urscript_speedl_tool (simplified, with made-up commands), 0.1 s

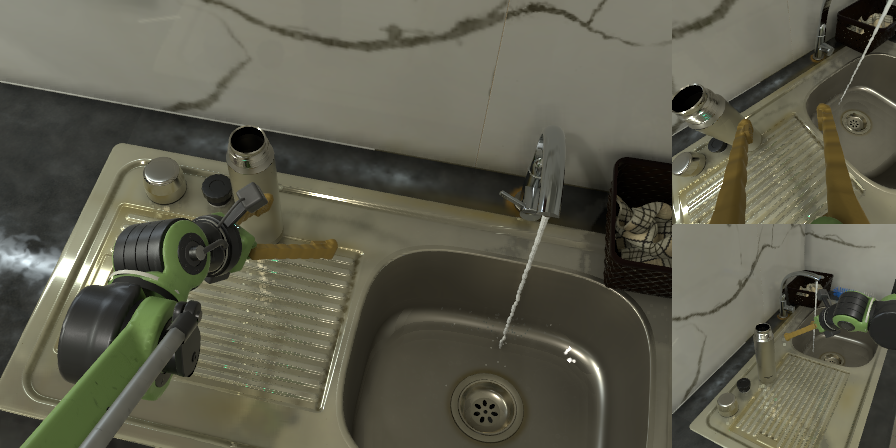R -67 917 590, 49 66 57, 76 -1 -65, 96. Camera 1103, -1 84 54, 100 2 0

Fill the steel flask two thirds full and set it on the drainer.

speedl(in_tool([-0.044, -0.194, -0.109, 0.13, -0.30, -0.12]), a=5)
rq_move(0)
